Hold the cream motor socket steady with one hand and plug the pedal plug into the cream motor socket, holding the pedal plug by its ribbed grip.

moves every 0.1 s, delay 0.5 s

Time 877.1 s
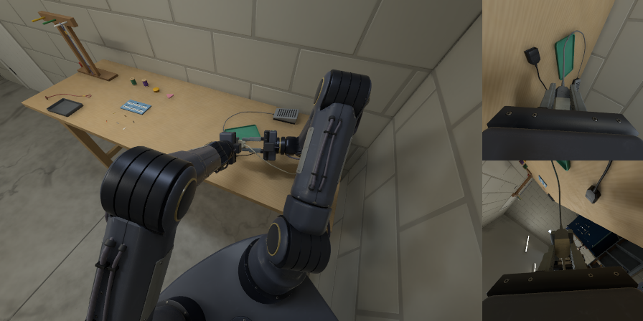C553 R499644375401510513500579438029e551565339 L494649381527559576499421561034e470560280

L493484480
L488474471498500501500
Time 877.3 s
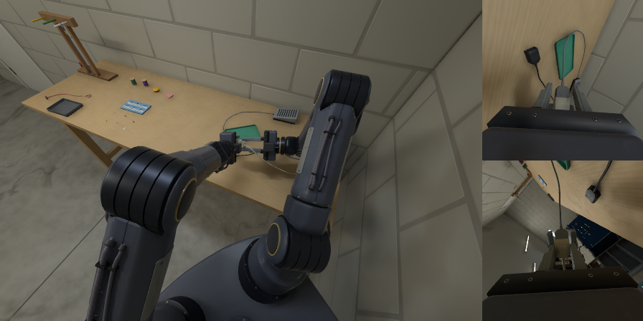C553 R499644374401510513500579438029e551565339 L494649381527559576499421561052e470560280

R499499498501500499500 L483469466495500502500
R497500498505498498500 L476468468492500503500
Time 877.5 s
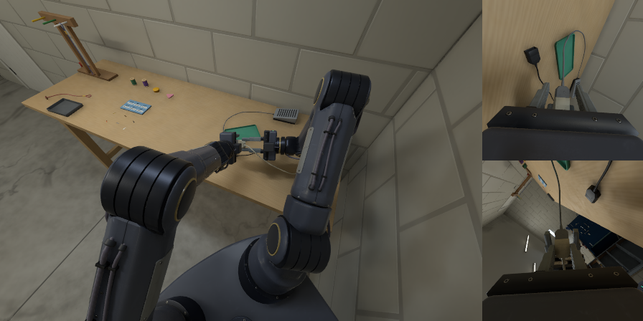C553 R499644374401510513500579438029e551565339 L494649381527559576499421562052e470560280

R494501497510495496500 L471470473490500503500
R491502496516491493500 L463469476490500504500e415492485
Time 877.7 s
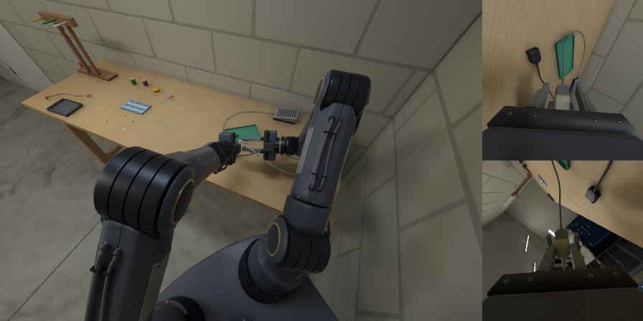C553 R499644374401510513500579438029e551565339 L492646377527559576499421562052e469557276

R489503494521489491500 L459472478491500504500e433498481
R489505493524488490500 L464478482492500503500e453500482
